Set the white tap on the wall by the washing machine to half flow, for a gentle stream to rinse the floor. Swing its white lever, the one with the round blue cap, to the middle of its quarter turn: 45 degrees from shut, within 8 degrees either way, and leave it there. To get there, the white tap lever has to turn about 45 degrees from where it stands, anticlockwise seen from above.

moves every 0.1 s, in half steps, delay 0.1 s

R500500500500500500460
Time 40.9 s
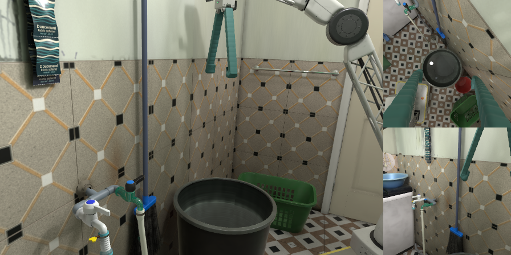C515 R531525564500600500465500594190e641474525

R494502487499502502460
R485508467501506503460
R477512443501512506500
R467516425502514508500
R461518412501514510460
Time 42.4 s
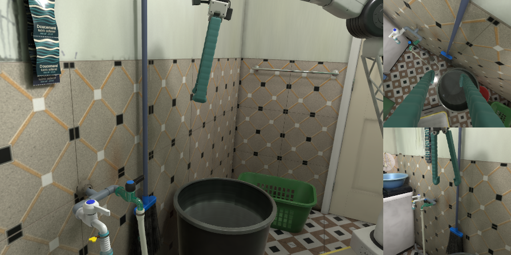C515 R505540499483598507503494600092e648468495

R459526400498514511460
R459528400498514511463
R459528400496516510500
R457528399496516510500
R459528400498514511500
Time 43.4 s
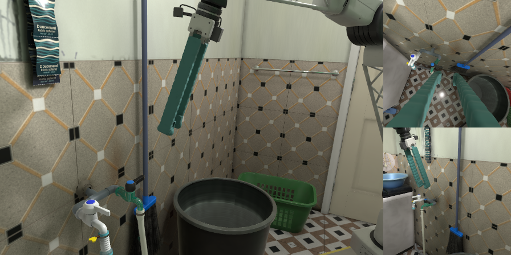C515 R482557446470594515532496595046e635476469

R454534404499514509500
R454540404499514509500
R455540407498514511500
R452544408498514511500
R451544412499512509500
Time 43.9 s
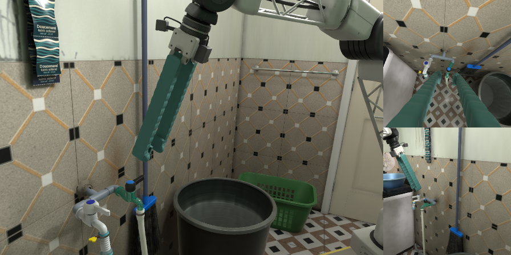C515 R470567421466592519545498589046e623488453

R450550414500508507500
R447554419498506506500
R449556427500504504500
R453556444
R462548459
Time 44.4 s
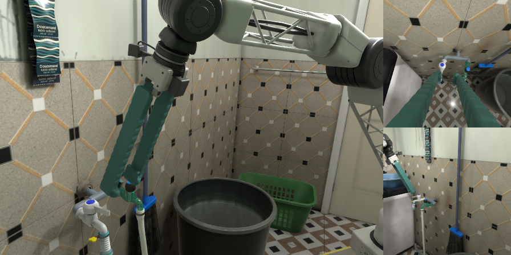C515 R457581401464591522551499586046e607507437

R473534476
R484520488
hold
R499502502
hold
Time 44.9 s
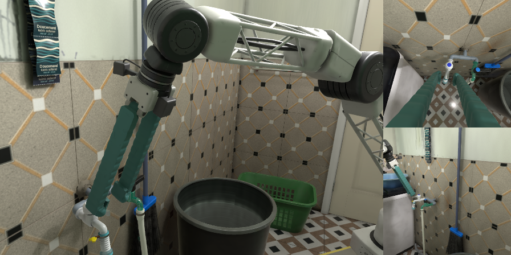C515 R453586398464591522550499586046e604511434

hold
hold
R496516507
R491534514
R487546517
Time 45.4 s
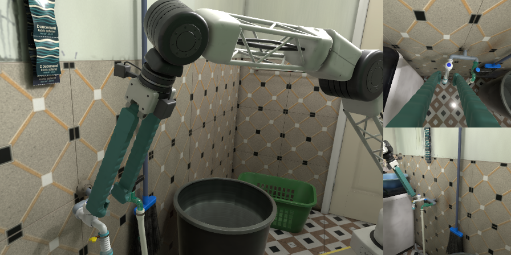C515 R452590399463591522550500586046e604510435

R488544516500500500460
R489536510500500500460
R491526506498500499460
hold
R497504501499500502460
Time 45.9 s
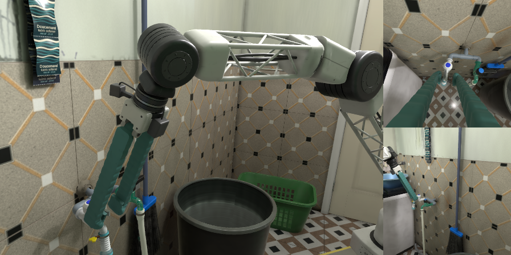C515 R450598402464591521551500586038e602511437

R500498500499500502462
R502500501500500500500
hold
hold
hold
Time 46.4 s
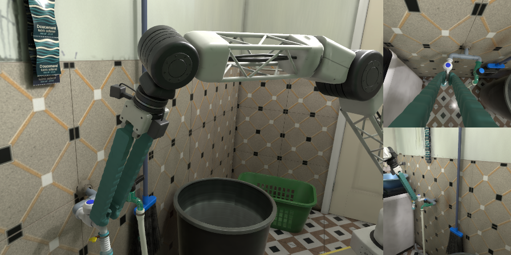C515 R450598402463591521550500586009e603511437

R502500504500488500500
R504500509500476500500
R508500514500468500500
R507500519500464500500
R507498519501462498500
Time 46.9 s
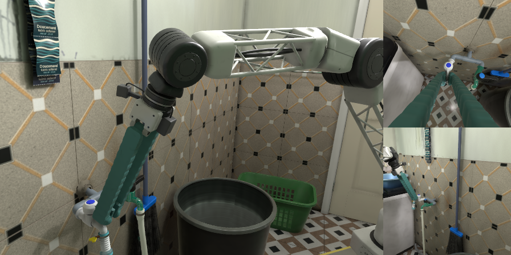C515 R451598404459590512530500595008e610500445

R506498520501462498500
R504498519501462498500
R504500519500462500500
R502500520500464500500
R500498519503464499500
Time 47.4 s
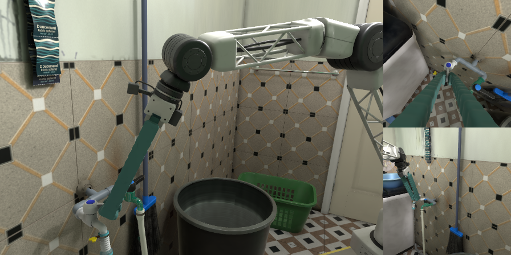C515 R451598408457590496494501600008e616492457

R500498519503468499500
R500498514503474499500
R501500510502486501500
hold
hold
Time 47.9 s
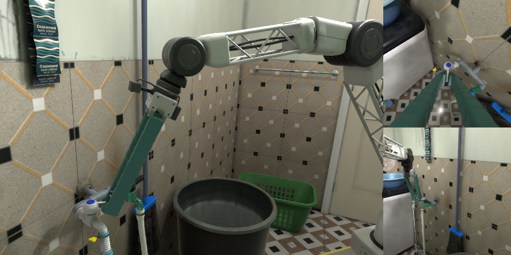C515 R451598411459590489474500597008e616490462

R501498503501500498517
hold
hold
hold
hold
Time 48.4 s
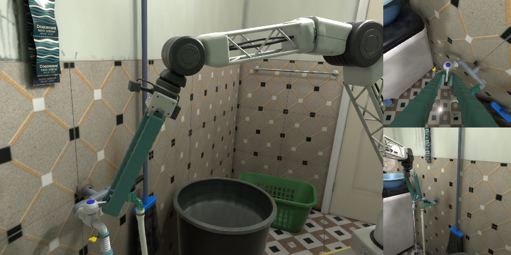C515 R451598411459591489474500597025e616491462

hold
R503496499500500500534
R511480502
R518460505
R532432509
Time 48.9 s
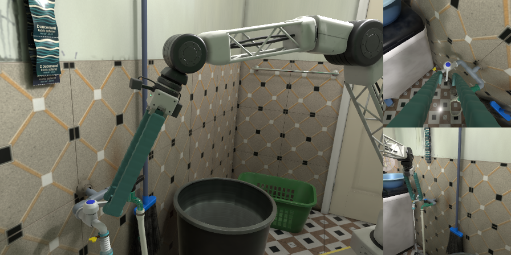C515 R453594412459591489474500597047e618489463

R547416511
R557406515
R559414516
R549434512
R535456508
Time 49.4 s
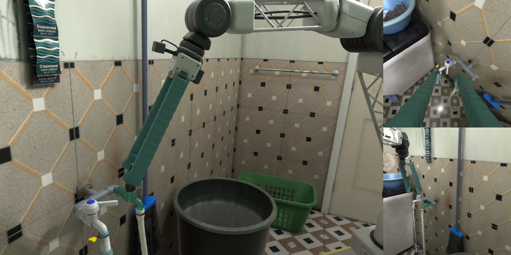C515 R466573415459590489474500597059e632479467

R517480504
hold
hold
hold
hold
